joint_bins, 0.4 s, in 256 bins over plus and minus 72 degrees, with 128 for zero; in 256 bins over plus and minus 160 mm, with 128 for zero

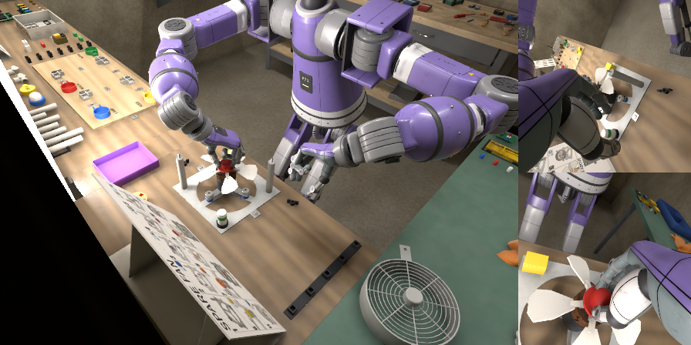R joints 104 11 -95 71 123 -86 -99, 423 42 115, 0 1 -100, -91 42 1, 21, tips 15 29 124, 24 65 125, 6 65 125, -10 43 56. L joints 98 88 -79 114 126 -65 -100, 391 283 193, 39 -13 -91, 32 95 0, 39, tips 15 -20 124, 24 -74 125, 6 -74 125, -10 -40 66. Torso joints 472. Base. Camera 841 566 727, -52 -49 -70, -72 70 4

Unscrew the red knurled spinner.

133 103 119 110 113 92 58 16 128 128 128 128 128 129 128 127 128 128 128 128 128 128 128 128 128 128 128 104 128 128 128 128 128 128 128 128 128 128 128 128 127 128 128 128
